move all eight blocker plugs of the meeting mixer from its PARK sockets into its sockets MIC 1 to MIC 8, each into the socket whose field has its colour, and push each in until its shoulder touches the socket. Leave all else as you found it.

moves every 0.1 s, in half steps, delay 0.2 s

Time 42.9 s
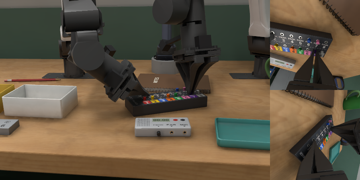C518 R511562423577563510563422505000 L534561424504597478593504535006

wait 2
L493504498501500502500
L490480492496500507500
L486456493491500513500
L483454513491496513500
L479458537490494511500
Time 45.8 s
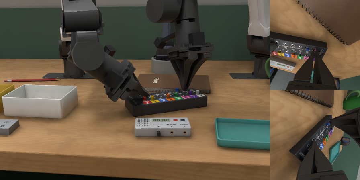C518 R511562423577563510562422505000 L532560432504597478593504537006

L479442460490502511500
L477466438494502510500
L486492438497504505500
L494512446
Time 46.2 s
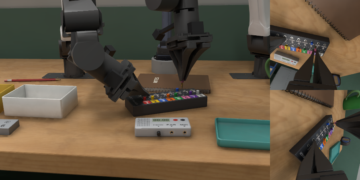C518 R511562423577563510562422505000 L529553429501597475592508537006

L500522467505504497500
L497520482505504497500
L495514489
L494514491504502499500
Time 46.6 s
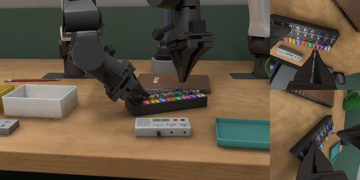C518 R511562423577563510562422505000 L529553422501597475592509537006

hold
hold
hold
hold
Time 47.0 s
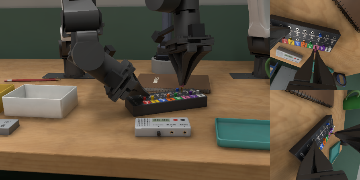C518 R511562423577563510562422505000 L529555421502597476593507537006

hold
L498500494499508498500
L503498497499514498500
L503498497499514498500
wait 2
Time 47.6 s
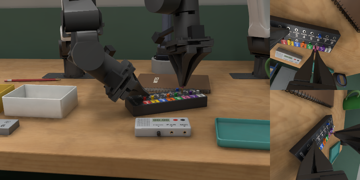C518 R511562423577563510562422505000 L529555421502597476593507536006

hold
hold
L499506498502504499500
L498514501505504497500
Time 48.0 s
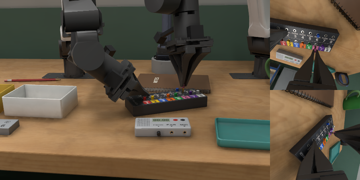C518 R511562423577563510562422505000 L530555421502597476595506532006

L499520502
L501530504509502494500
L507544511509502494500
L515556517511502493500
L523566525514502490500
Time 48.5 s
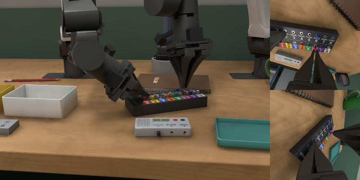C518 R511562423577563510562422505000 L530557422503597478595504531006

L531574531517502487500
L533570533
L533568533519502485500
hold
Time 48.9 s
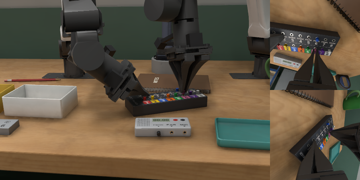C518 R511562423577563510562422505000 L530559422503597478595504531006

hold
L519536518511500489500
L507516504505500495510
L505512503503500497500
hold
hold
L505514503
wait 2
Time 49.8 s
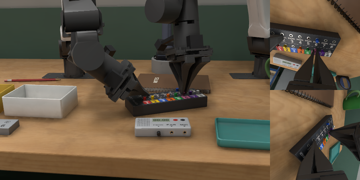C518 R511562423577563510562422505000 L530560422502597477595505531008

hold
L505510503501500498500
L499484498497500503500
L495460497492500508500
L490458517492492508500
L488462540493486506500
L489472551497484503500
L496494555501486498500
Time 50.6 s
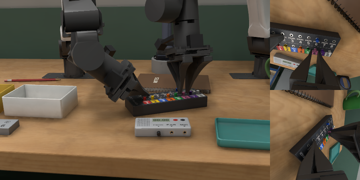C518 R511562423577563510562422505000 L529559422501597476595506531016

L507520542508490490500
L515536527509492485500
L517540516509494485500
L516542512509496485500
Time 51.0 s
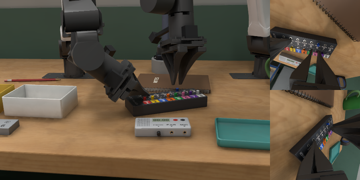C518 R511562423577563510562422505000 L527556428500597475593509535016

L516538512
L515528510505498488500
hold
hold
